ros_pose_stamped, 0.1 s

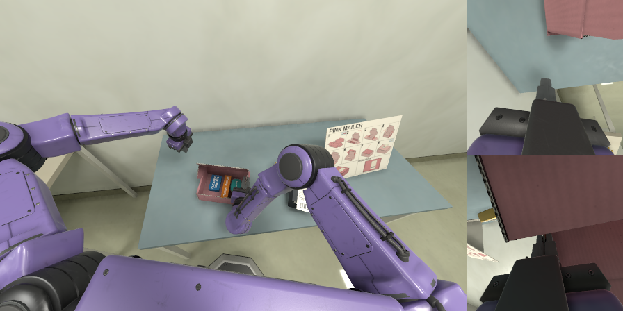R 482 -6 109, 96 -8 -26, 9 99 4, 6. L 542 279 225, 23 14 -96, -93 32 -17, 0. Base. Camera 125 9 749, 61 7 -79, 12 -99 0
right_pose: {position: {x: 0.4825, y: -0.0062, z: 0.1091}, orientation: {x: 0.050, y: 0.793, z: -0.011, w: 0.607}}
right_gripper: {position: 0.0061}
left_pose: {position: {x: 0.5422, y: 0.2788, z: 0.2252}, orientation: {x: -0.582, y: 0.802, z: -0.010, w: 0.135}}
left_gripper: {position: 0.0000}
base: {forward: 0.0000, left: 0.0000, turn_left: 0.000}

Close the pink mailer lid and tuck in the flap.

right_pose: {position: {x: 0.4828, y: -0.0063, z: 0.1090}, orientation: {x: 0.051, y: 0.791, z: -0.012, w: 0.609}}
right_gripper: {position: 0.0037}
left_pose: {position: {x: 0.5368, y: 0.2210, z: 0.2685}, orientation: {x: -0.660, y: 0.751, z: -0.002, w: 0.019}}
